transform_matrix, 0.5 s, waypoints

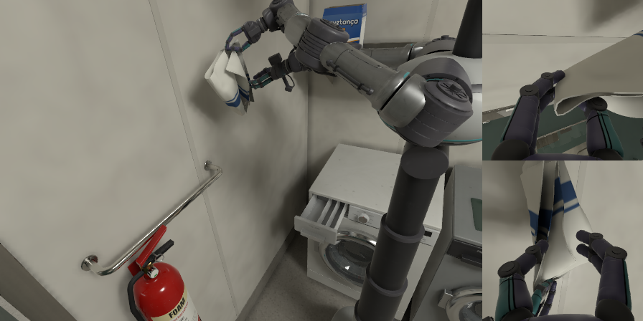R 447 53 1588, 92 18 -35, -27 94 -21, 26, tips 0 -19 96, 8 18 97, -8 18 97. L 519 58 1681, 77 49 -41, -35 -21 -91, 0, tips 0 2 96, 8 -3 98, -8 -2 97. Camera 38 680 1803, 53 -65 -54, -82 -56 -13
right matrix: -0.289 -0.266 0.920 0.447 -0.287 0.940 0.182 0.053 -0.913 -0.212 -0.348 1.588; gripper: 0.026; thumb: 0.000 -0.019 0.096; index: 0.008 0.018 0.097; middle: -0.008 0.018 0.097
left matrix: 0.529 -0.347 0.774 0.519 -0.848 -0.211 0.486 0.058 -0.005 -0.914 -0.406 1.681; gripper: 0.000; thumb: 0.000 0.002 0.096; index: 0.008 -0.003 0.098; middle: -0.008 -0.002 0.097

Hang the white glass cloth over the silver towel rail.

right matrix: -0.289 0.027 0.957 0.447 -0.161 0.984 -0.076 0.056 -0.944 -0.176 -0.280 1.587; index: 0.008 0.019 0.097
left matrix: 0.530 -0.347 0.774 0.518 -0.848 -0.211 0.486 0.058 -0.005 -0.914 -0.406 1.680; thumb: 0.000 -0.029 0.063; index: 0.008 0.027 0.074; middle: -0.008 0.025 0.076
